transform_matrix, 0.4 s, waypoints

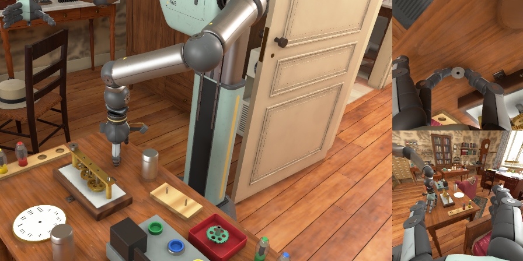R 536 -347 357, 41 91 -7, 91 -40 8, 126, tips 0 -75 145, 23 74 147, 0 74 147, -23 74 147. L 491 109 19, 0 -1 -100, 65 76 -1, 21, tips 0 21 145, 23 -93 137, 0 -18 146, -23 -96 135. Base. Camera 1090 978 791, -64 -57 -52, -71 70 10
right matrix: -0.048 0.912 0.408 0.536 0.098 -0.402 0.910 -0.347 0.994 0.083 -0.070 0.357; gripper: 0.126; thumb: 0.000 -0.075 0.145; index: 0.023 0.074 0.147; middle: 0.000 0.074 0.147; ring: -0.023 0.074 0.147
left matrix: -0.761 0.649 -0.004 0.491 0.649 0.761 -0.010 0.109 -0.004 -0.010 -1.000 0.019; gripper: 0.021; thumb: 0.000 0.021 0.145; index: 0.023 -0.093 0.137; middle: 0.000 -0.018 0.146; ring: -0.023 -0.096 0.135
base: 0.000 0.000 0.000

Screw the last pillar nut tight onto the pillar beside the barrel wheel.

right matrix: -0.048 0.912 0.408 0.536 0.098 -0.402 0.910 -0.347 0.994 0.084 -0.070 0.357
left matrix: -0.761 0.648 -0.004 0.492 0.648 0.761 -0.012 0.109 -0.005 -0.012 -1.000 0.041; gripper: 0.007; thumb: 0.000 0.004 0.138; index: 0.023 -0.084 0.143; middle: 0.000 0.007 0.134; ring: -0.023 -0.089 0.140
